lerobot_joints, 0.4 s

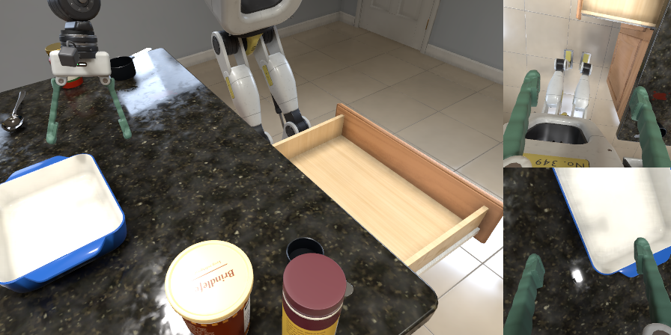R joints 86 93 -57 105 -79 -17 109, 448 -718 1044, 29 -27 -92, -18 -96 23, 124. L joints 168 -5 -87 92 -84 52 -168, 349 -66 1336, 0 0 -100, 0 -100 0, 124. Torso joints 482. Camera 1117 -723 1451, -65 36 -67, 53 85 -5
{"right_j1.pos": 85.6, "right_j2.pos": 93.2, "right_j3.pos": -57.1, "right_j4.pos": 104.7, "right_j5.pos": -79.4, "right_j6.pos": -16.6, "right_j7.pos": 108.5, "right_grip.pos": 100, "left_j1.pos": 168.0, "left_j2.pos": -5.3, "left_j3.pos": -87.2, "left_j4.pos": 91.7, "left_j5.pos": -83.6, "left_j6.pos": 52.4, "left_j7.pos": -168.5, "left_grip.pos": 100, "t1.pos": 482.1}

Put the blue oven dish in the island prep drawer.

{"right_j1.pos": 86.4, "right_j2.pos": 90.2, "right_j3.pos": -56.4, "right_j4.pos": 104.5, "right_j5.pos": -80.2, "right_j6.pos": -20.9, "right_j7.pos": 107.0, "right_grip.pos": 100, "left_j1.pos": 168.2, "left_j2.pos": -5.4, "left_j3.pos": -87.2, "left_j4.pos": 91.6, "left_j5.pos": -83.7, "left_j6.pos": 52.5, "left_j7.pos": -168.6, "left_grip.pos": 100, "t1.pos": 481.3}
